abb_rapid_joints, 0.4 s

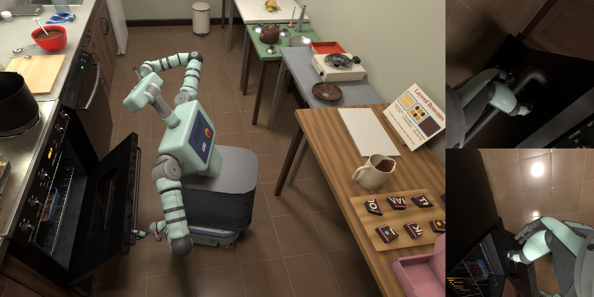R joints 96 122 -73 120 -69 58 -52, 545 -342 801, 61 72 -34, -22 -26 -94, 26, tips 13 20 104, 18 59 105, 4 59 106. L joints -17 59 -35 121 -59 -82 -29, 336 396 555, 86 27 44, -42 -13 90, 29, tips 15 -19 104, 18 -60 105, 3 -60 105. Torso joints 25. Base. Camera -157 895 1858, 7 -66 -75, -99 -15 4
T_ROB_R: MoveAbsJ [95.6,121.7,-72.6,120.4,-69.2,57.7,-51.8], vmax, fine, tool0;
T_ROB_R: g_MoveTo 26.4;
T_ROB_R: Set_thumb [12.7,19.7,104.4];
T_ROB_R: Set_index [17.5,58.6,105.3];
T_ROB_R: Set_middle [3.9,58.7,105.6];
T_ROB_L: MoveAbsJ [-16.7,58.8,-34.7,121.3,-59.5,-82.2,-28.7], vmax, fine, tool0;
T_ROB_L: g_MoveTo 29.1;
T_ROB_L: Set_thumb [14.6,-18.7,103.6];
T_ROB_L: Set_index [17.5,-60.4,105.2];
T_ROB_L: Set_middle [3.2,-60.4,104.8];
Set_torso [24.9];
Set_base [0.0,0.0,0.0];

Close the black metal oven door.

T_ROB_R: MoveAbsJ [95.3,121.4,-72.8,120.2,-69.2,57.5,-51.8], vmax, fine, tool0;
T_ROB_R: g_MoveTo 26.8;
T_ROB_R: Set_thumb [12.6,19.5,104.5];
T_ROB_R: Set_index [17.6,58.9,105.2];
T_ROB_R: Set_middle [4.0,59.0,105.5];
T_ROB_L: MoveAbsJ [-14.9,65.8,-24.0,129.0,-51.3,-81.5,-33.7], vmax, fine, tool0;
T_ROB_L: g_MoveTo 55.2;
T_ROB_L: Set_thumb [11.8,6.0,103.6];
T_ROB_L: Set_index [17.5,-60.3,105.2];
T_ROB_L: Set_middle [3.1,-60.4,104.9];
Set_torso [25.9];
Set_base [0.1,0.1,0.0];
